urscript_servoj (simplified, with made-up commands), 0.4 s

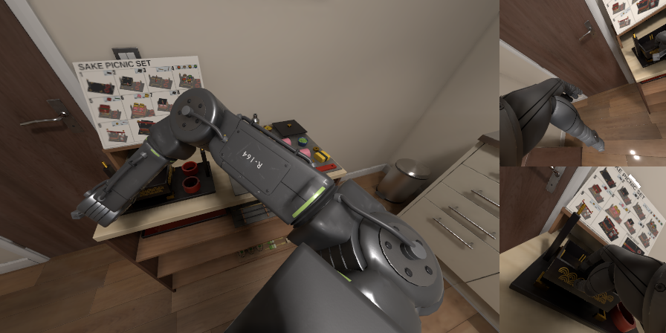R joints 107 -1 -131 84 55 -75 129, 625 -14 890, 34 -9 -94, 82 -46 34, 2, tips 13 31 104, 20 45 105, 5 46 104, -9 36 47, -18 35 43. L joints 8 116 20 115 107 -71 33, 428 343 1162, 0 0 -100, -100 0 0, 81, tips 13 10 103, 18 -89 104, 3 -90 105, -11 -90 102, -24 -88 86. Torso joints 655. Base. Head -42 43. Camera 114 -54 1331, 54 -50 -68, -67 -74 0
right: servoj([1.8606, -0.0147, -2.2796, 1.4600, 0.9662, -1.3019, 2.2550])
right: rq_move(248)
right: set_thumb([0.013, 0.031, 0.104])
right: set_index([0.020, 0.045, 0.105])
right: set_middle([0.005, 0.046, 0.104])
right: set_ring([-0.009, 0.036, 0.047])
right: set_little([-0.018, 0.035, 0.043])
left: servoj([0.1329, 2.0257, 0.3574, 2.0018, 1.8599, -1.2361, 0.5773])
left: rq_move(0)
left: set_thumb([0.013, 0.010, 0.103])
left: set_index([0.018, -0.089, 0.104])
left: set_middle([0.003, -0.090, 0.105])
left: set_ring([-0.011, -0.090, 0.102])
left: set_little([-0.024, -0.088, 0.086])
set_torso([0.655])
set_base([0.000, 0.000, 0.0000])
set_head([-0.7395, 0.7438])

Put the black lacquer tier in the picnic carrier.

right: servoj([1.8413, -0.0104, -2.2826, 1.4692, 0.9468, -1.3028, 2.2867])
right: rq_move(255)
right: set_thumb([0.014, 0.042, 0.100])
right: set_index([0.018, 0.040, 0.102])
right: set_middle([0.005, 0.042, 0.102])
right: set_little([-0.018, 0.034, 0.043])
left: servoj([0.1337, 2.0255, 0.3573, 2.0025, 1.8598, -1.2365, 0.5776])
set_base([0.000, 0.000, -0.0006])
set_head([-0.7377, 0.7441])
